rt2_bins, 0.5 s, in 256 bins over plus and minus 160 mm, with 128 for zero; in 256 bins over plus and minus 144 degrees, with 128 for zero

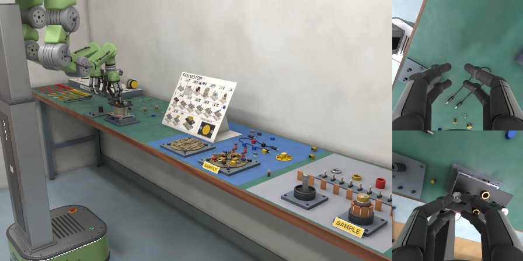R 401 8 131, 2 0 -100, 36 -93 1, 11, tips 19 -14 147, 18 13 146, -18 14 147, -18 -14 147. L 462 317 108, 0 0 -100, 85 53 0, 23, tips 19 19 146, 18 -20 146, -18 -19 146, -18 19 146. Base. Camera -642 -2010 641, 60 74 -30, 78 -63 -2

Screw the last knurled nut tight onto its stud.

0 131 142 128 128 128 73 228 127 128 128 128 129 129 128 128 128 128 128 128 128 128 128 128 128 128 209 128 128 128 128 128 128 128 128 128 128 128 128 128 128 128
